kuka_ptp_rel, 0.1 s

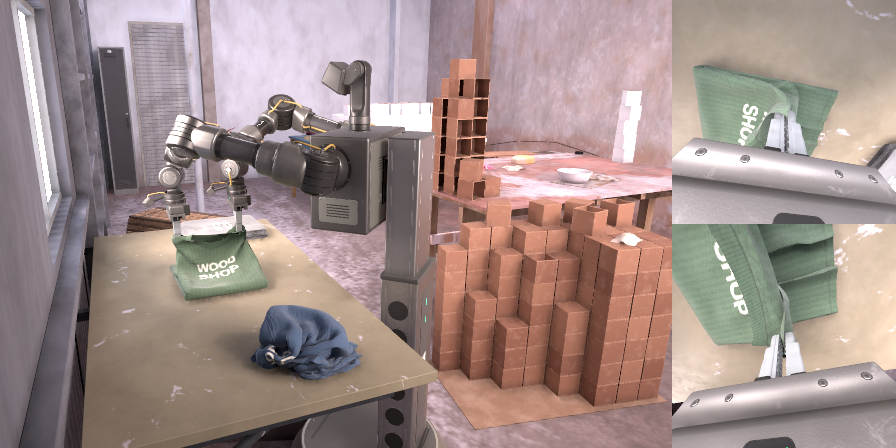R joints 110 -5 -117 92 -61 19 -39, 491 10 960, 0 0 -100, 73 -69 0, 7. L joints 105 10 -123 71 -66 24 17, 626 166 950, 0 0 -100, 72 -69 0, 2. Torso joints 738. Base. Camera -511 1483 1467, 38 -88 -27, -92 -39 0

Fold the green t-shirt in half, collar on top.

R: PTP_REL {A1 -1.06, A2 0.34, A3 -0.87, A4 -0.60, A5 0.47, A6 -0.79, A7 -0.95}
R: GRIP(7.4)
L: PTP_REL {A1 -1.14, A2 -1.23, A3 -0.47, A4 -2.13, A5 0.42, A6 0.06, A7 -0.51}
L: GRIP(1.1)
